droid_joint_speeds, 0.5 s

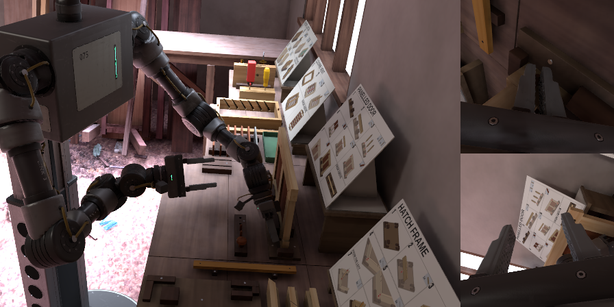R joints 32 23 -95 121 67 -23 -110, 480 -13 338, 87 48 10, 30 -36 -88, 56. L joints 31 19 -37 62 -34 -27 97, 644 167 40, 52 -39 -76, -28 77 -58, 7. Torso joints 911. Base. Camera 878 -1045 1015, -28 83 -49, 93 36 7

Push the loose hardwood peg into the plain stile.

[0.00, 0.00, 0.00, 0.00, 0.00, 0.00, 0.00, 0.49, -0.01, 0.00, 0.00, 0.01, 0.00, 0.00, 0.00, 1.00, 0.000, 0.000, 0.000, 0.000]
